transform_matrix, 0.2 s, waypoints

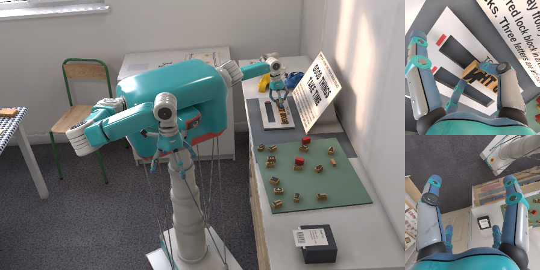R 445 -184 439, -1 0 -100, 0 100 0, 126, tips 0 -73 123, 72 0 123, 0 72 123, -72 0 123. L -192 702 61, 14 13 -98, 46 87 18, 35, tips 0 25 123, 90 0 113, 0 -23 124, -90 0 114. Base. Camera 1445 -520 1288, -74 33 -58, 46 89 -8
right matrix: -1.000 0.000 -0.005 0.445 0.000 1.000 0.002 -0.184 0.005 0.002 -1.000 0.439; gripper: 0.126; thumb: 0.000 -0.073 0.123; index: 0.072 0.000 0.123; middle: 0.000 0.072 0.123; ring: -0.072 0.000 0.123
left matrix: -0.878 0.458 0.140 -0.192 0.475 0.871 0.128 0.702 -0.064 0.179 -0.982 0.061; gripper: 0.035; thumb: 0.000 0.025 0.123; index: 0.090 0.000 0.113; middle: 0.000 -0.023 0.124; ring: -0.090 0.000 0.114
base: 0.000 0.000 0.000

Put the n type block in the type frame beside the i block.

right matrix: -1.000 -0.001 -0.006 0.445 -0.001 1.000 0.002 -0.184 0.006 0.002 -1.000 0.439
left matrix: -0.875 0.461 0.145 -0.191 0.479 0.869 0.127 0.702 -0.068 0.180 -0.981 0.058; gripper: 0.020; thumb: 0.000 0.022 0.122; middle: 0.000 -0.018 0.122
